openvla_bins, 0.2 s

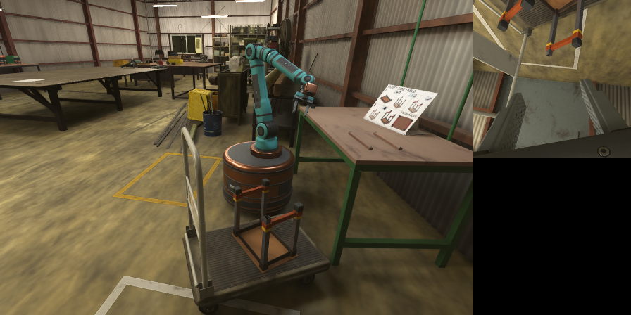R 377 -268 1453, -31 89 -34, 94 34 2, 60. Base. Camera 1214, 1 -91 -40

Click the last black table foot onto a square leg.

152 105 148 129 105 120 140 128 128 128
